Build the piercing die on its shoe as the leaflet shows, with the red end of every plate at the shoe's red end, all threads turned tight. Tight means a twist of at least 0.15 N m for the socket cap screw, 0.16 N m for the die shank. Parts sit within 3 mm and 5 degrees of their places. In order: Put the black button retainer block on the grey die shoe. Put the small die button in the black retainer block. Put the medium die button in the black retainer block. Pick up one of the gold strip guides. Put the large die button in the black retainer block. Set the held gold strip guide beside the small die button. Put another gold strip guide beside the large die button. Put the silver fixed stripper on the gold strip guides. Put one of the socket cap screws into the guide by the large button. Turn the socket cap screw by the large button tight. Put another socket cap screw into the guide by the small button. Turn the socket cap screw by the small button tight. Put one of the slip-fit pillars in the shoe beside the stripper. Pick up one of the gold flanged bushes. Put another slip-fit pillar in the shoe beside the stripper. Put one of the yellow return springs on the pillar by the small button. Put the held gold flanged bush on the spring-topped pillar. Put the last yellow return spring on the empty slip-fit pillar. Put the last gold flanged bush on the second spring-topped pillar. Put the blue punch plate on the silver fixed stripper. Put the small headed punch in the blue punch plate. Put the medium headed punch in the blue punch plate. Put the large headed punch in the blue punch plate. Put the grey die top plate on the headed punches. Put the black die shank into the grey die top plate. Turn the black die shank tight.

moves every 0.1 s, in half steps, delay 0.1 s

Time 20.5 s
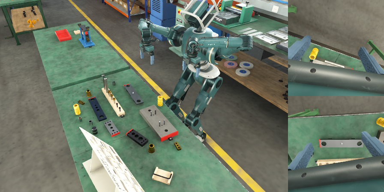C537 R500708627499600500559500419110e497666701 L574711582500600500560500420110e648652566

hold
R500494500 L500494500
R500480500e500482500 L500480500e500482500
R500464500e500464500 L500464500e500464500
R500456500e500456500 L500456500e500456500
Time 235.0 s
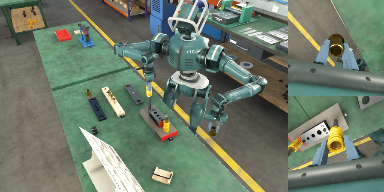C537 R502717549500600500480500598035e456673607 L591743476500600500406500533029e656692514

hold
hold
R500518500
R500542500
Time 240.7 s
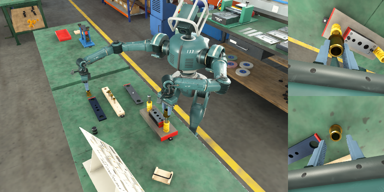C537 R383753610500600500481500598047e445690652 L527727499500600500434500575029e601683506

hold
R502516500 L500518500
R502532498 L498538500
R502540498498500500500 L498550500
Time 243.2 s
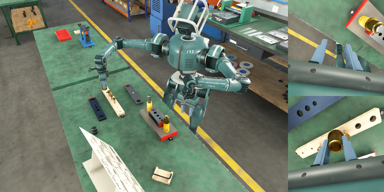C537 R428736588499600499481500598029e446685660 L560725490499600500423499564040e634686506

R613468441e493486450 L549552485500494498500
R613468441e494484442 L521542494
R613466443e497484430 L508524499
R615466440e500480424
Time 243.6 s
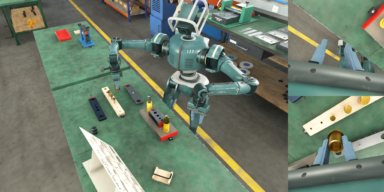C537 R449730576499600500480500598029e445683650 L569735487500600500421500562040e641688508

R615466440
R613468443
R613466441
R613468441
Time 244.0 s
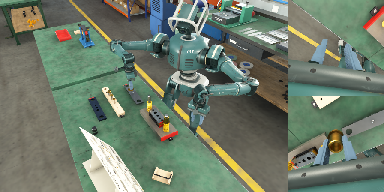C537 R478722561500600500480500598029e448677626 L569736487500600500421500562040e641689508

R607478445
R594492453
R563512468
R532526483
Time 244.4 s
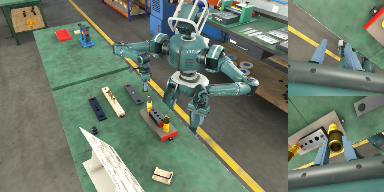C537 R498718551500600500480500598029e454675610 L569736487500600500421500562040e641689508

R510520495
R502508500
hold
hold
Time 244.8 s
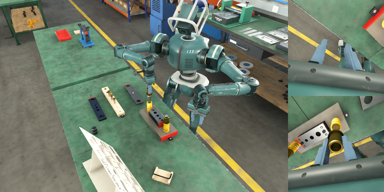C537 R502722549500600499480501598029e456676607 L569736487500600500421500562040e641689508

R496510500
R496522500502500500500
R498520500
R498512498
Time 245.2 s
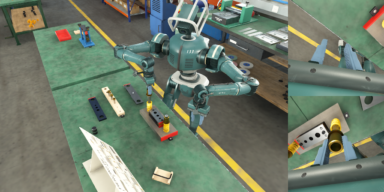C537 R502724549500600500480500598029e455678607 L569736487500600500421500562040e641689508

R500506500
hold
hold
hold
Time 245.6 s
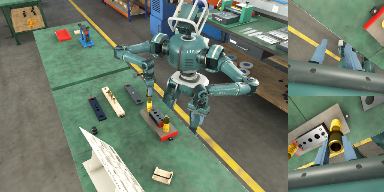C537 R502726548500600500480500598029e455678607 L569736487500600500421500562040e641689508

R500518500
R498538500
R498548500
R500548500
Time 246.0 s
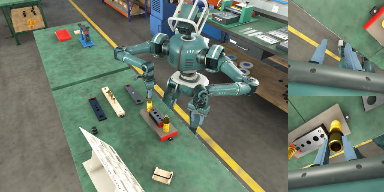C537 R502732548500600501480500598029e455681607 L569736487500600500421500562040e641689508

R500538500
R500526500498500500511
R500512500
hold
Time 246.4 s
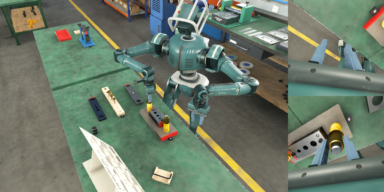C537 R502740548500600500480500598039e455685607 L569736487500600500421500562040e641689508

hold
R500496500 L504502500500498500500
R500478500e504480496 L522500504500496500500
R498458500 L547500509500494500500
R488448503500506500500 L578502516500490502500
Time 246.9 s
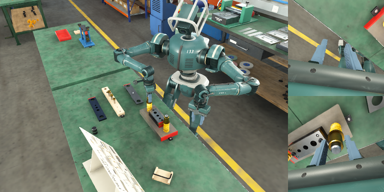C537 R501738548500600500480500598040e455683607 L571736488500600500420500561040e643688508

R469452507502514500538 L598502520500488500500
R435474512502526500500 L584500518500490500500
R403502518500538500500 L557500512502494500500
R384524522500546500500 L529500505
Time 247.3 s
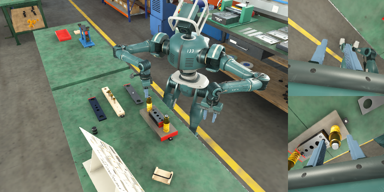C537 R491729551500600500495500600057e451680616 L591736492499600500416500554040e663687519

R380534522500546500500 L508500501
R378538522500548502500
R378538522500548502500
R378536522500548500500
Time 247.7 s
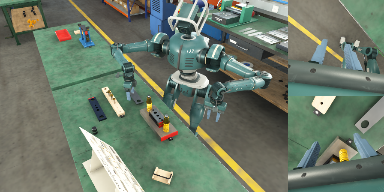C537 R467735555500600500527500596078e447683627 L593736492500600500415500553040e663687519

R378536522500548500500
R378538522500548502500
R380536522500548502500
R380536522500548502500
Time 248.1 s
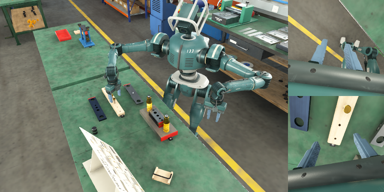C537 R440743560500600500560500580078e445687635 L593736492500600501415500553040e663687519

R379538520500548502500
R391544519498542500500
R411548515498536500500
R442548508500522502500
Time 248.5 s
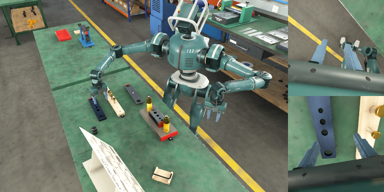C537 R412753566501600500586499551078e446692631 L593736492500600500415500553040e663687519

R472544503500510502500
R492526497
hold
R502500498500500502500
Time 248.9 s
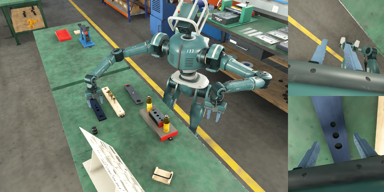C537 R406761567500600500590500544078e447694628 L593736492500600500415500553040e663687519

hold
hold
hold
hold
R500516498
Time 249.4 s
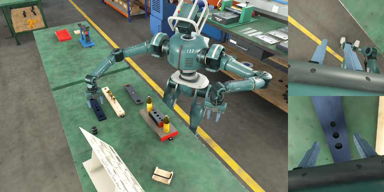C537 R406761567499600500590500544078e447694629 L593736492500600501415500553040e663687519

R500534498500500498500
R502542500
R500536500
R500520500
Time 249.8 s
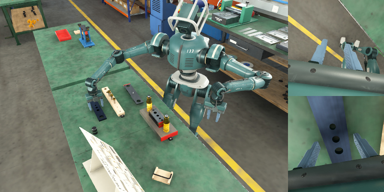C537 R406768567500600500590499544078e448697627 L593736492500600501415500553040e663687519

hold
R500500500
R500500500498500500460
R500500500500500500460
R500500500500500500460
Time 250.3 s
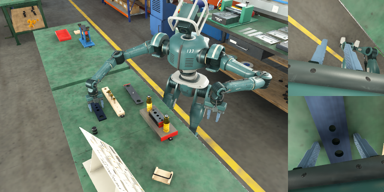C537 R406770567500600500590500544077e448698627 L593736492500600501415500553040e663687519

R500500500500500500460
R500500500500500500460
R500500500500500500490
R500500500500500500490
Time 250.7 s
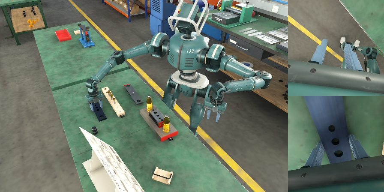C537 R406770567500600500590500544056e448698626 L593736492500600501415500553040e663687519

R500496500500500500490
R500492500
R500484500
R500472500
R500458498
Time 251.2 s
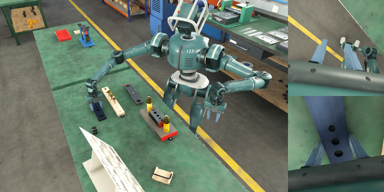C537 R406769567501600500590499544056e448698627 L593736492500600501415500553040e663687519

R500450498
R500446500
R500454500
R502474500
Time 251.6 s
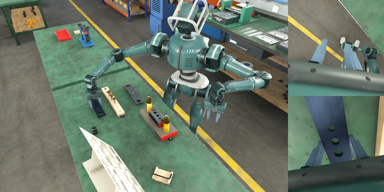C537 R406760567501600500590500544056e447695628 L593736492500600501415500553040e663687519

hold
R500490500
hold
R502490500
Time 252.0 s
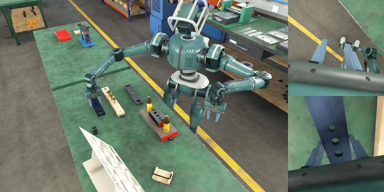C537 R406759567501600500590499544056e447694629 L593736492500600501415500553040e663687519

hold
R502480500
R506460499500496500500
R518440496500488500500
R537430490500476502500
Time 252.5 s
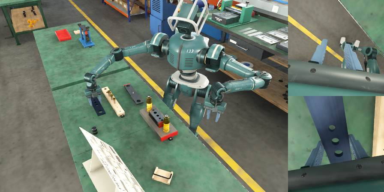C537 R406756567501600500589499545056e447692629 L593736492500600501415500553040e663687519

R559426484498460502500
R576432480498448500500
R588440479500440498500
R596446476500434500500
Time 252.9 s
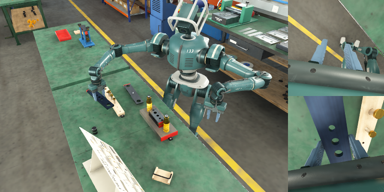C537 R418742564500600500573500569056e445687634 L593736492500600501415500553040e663687519

R600450476500432500500
R598452476500434500500
R600454474500432498500
R600458474500432498500e506484475
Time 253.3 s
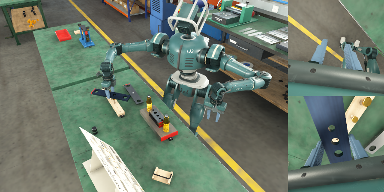C537 R439733558500600500529500596056e446684633 L593736492500600501415500553040e663687519

R602460474498430500500e507478471
R602462476498430500500
R602466476500430500500
R604470474500430500500
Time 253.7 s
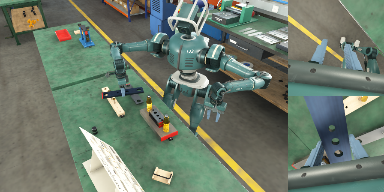C537 R461726553500600500475500597056e447680626 L593736492500600501415500553040e663687519

R604474474500430500500
R604476474500430500500
R602480476500430500500
R604484476498430498500
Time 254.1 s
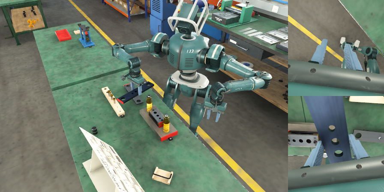C537 R487721546500600500423500564056e454678609 L593736492500600501415500553040e663687519

R606486473498428498500
R604488474500428500500
R604490474500428500500
R602492474498430500500
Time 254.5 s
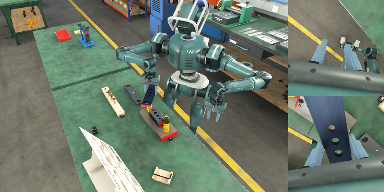C537 R510720540500600501401500512056e464678594 L593736492500600501415500553040e663687519

R598498476498434500500
R590508479500440500500
R569518485500454500500
R537528492498474498500
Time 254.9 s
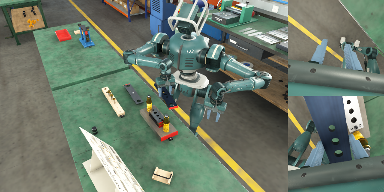C537 R531722535499600500407500463056e477679583 L593736492500600501415500553040e663687519

R514524497498490498500
hold
hold
hold
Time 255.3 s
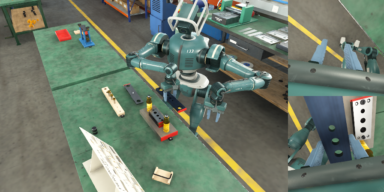C537 R534727534500600500411500455056e478681582 L593736492500600501415500553040e663687519

hold
R479494492498500504500
R458494482497500508500
R437494470495500513500
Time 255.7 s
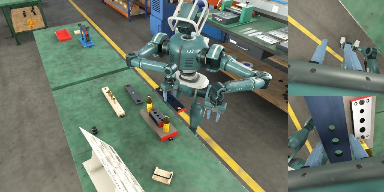C537 R533727533499600499411499455056e477681582 L593736492500600501415500553040e663687519

R426494465493500515500
R431496469491502515500
R449498477493502513500
R475508488
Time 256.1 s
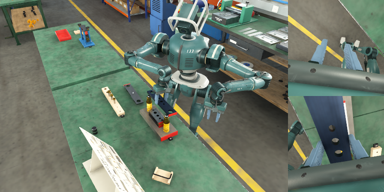C537 R517728525488599494411486456056e474679585 L593736492500600501415500553040e663687519

R494518497
R500514502
R500502502
R502496502
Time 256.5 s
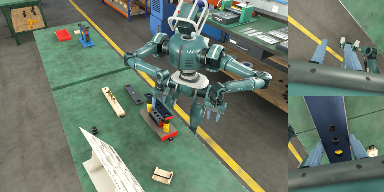C537 R514733524486599494411485456056e474681585 L593736492500600501415500553040e663687519

hold
R502494500
R500494500
R498494500
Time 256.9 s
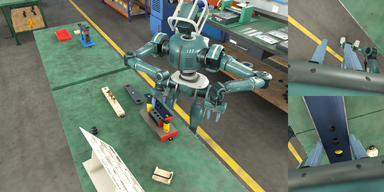C537 R514733524486599494411484456056e474681585 L593736492500600501415500553040e663687519

R498496500
R496496498
hold
R498494498502500496500
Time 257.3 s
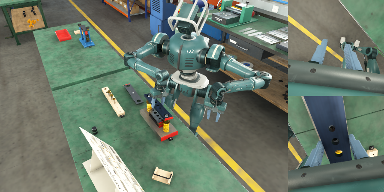C537 R514733524486599494411485456056e473681585 L593736492500600501415500553040e663687519

R498494500505500491500
R498494500507500485500
R500496500508500483500
R500496500507500487500
